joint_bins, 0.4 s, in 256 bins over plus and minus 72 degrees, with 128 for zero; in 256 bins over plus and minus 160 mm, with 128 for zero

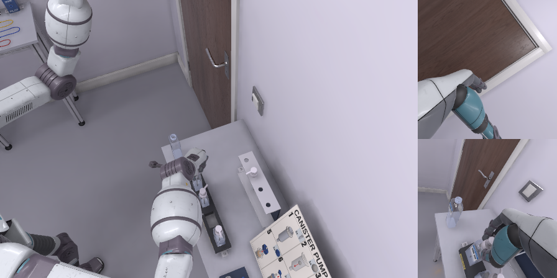R joints 99 64 -106 115 56 -46 48, 647 -254 155, -1 0 -100, 95 32 -1, 18, tips 21 39 152, 33 77 154, 9 76 153. L joints 76 13 -11 95 46 -66 86, 822 49 769, 30 -96 -1, -96 -29 -2, 119, tips 21 14 152, 30 -130 154, 6 -130 154. Torso joints 556. Camera 312 -803 1458, 31 41 -86, 75 -66 -5

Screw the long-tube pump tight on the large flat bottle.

122 117 135 133 109 80 198 6 128 129 128 128 128 128 128 128 128 128 128 128 128 128 128 128 255 128 128 128 128 128 128 128 128 128 127
